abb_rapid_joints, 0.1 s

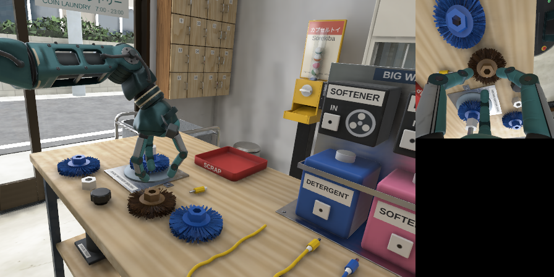R joints -8 14 78 -33 -68 -122, 508 3 97, 1 0 -100, -72 70 -1, 50, tips 0 -33 152, 29 17 153, -29 17 153. Torso joints 842. Base. Camera 182 -497 366, 66 69 -30, 73 -68 7
MoveAbsJ [-7.9,14.0,77.7,-33.3,-68.0,-121.5], vmax, fine, tool0;
g_MoveTo 50.2;
Set_thumb [0.0,-33.3,152.3];
Set_index [29.0,16.7,152.7];
Set_middle [-29.0,16.7,152.8];
Set_torso [841.9];
Set_base [0.0,0.0,0.0];

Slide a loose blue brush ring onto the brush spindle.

MoveAbsJ [-2.5,16.1,78.6,-32.3,-70.3,-124.7], vmax, fine, tool0;
g_MoveTo 50.9;
Set_thumb [0.0,-33.5,152.2];
Set_index [29.5,17.0,152.6];
Set_middle [-29.5,16.4,152.8];
